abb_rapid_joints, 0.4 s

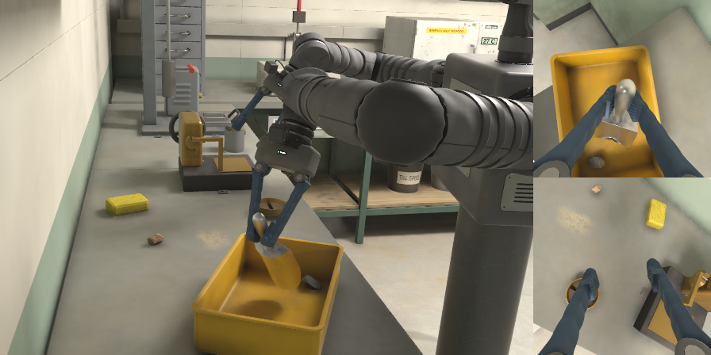R joints 80 75 -69 130 -131 84 -26, 518 -294 207, 57 19 -80, 73 -57 38, 72. L joints 103 40 -100 122 -152 133 90, 484 232 167, 27 41 -87, 86 -51 3, 10. Camera 494 1093 557, -2 -95 -32, -100 0 4
T_ROB_R: MoveAbsJ [79.9,75.5,-68.9,129.9,-130.7,83.5,-26.0], vmax, fine, tool0;
T_ROB_R: g_MoveTo 72.0;
T_ROB_L: MoveAbsJ [102.9,39.9,-99.5,122.2,-151.7,133.4,90.2], vmax, fine, tool0;
T_ROB_L: g_MoveTo 10.2;

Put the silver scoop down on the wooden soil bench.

T_ROB_R: MoveAbsJ [79.9,75.5,-68.9,129.9,-130.7,83.4,-25.9], vmax, fine, tool0;
T_ROB_L: MoveAbsJ [104.4,39.2,-100.3,122.0,-150.5,133.0,90.0], vmax, fine, tool0;
T_ROB_L: g_MoveTo 0.0;
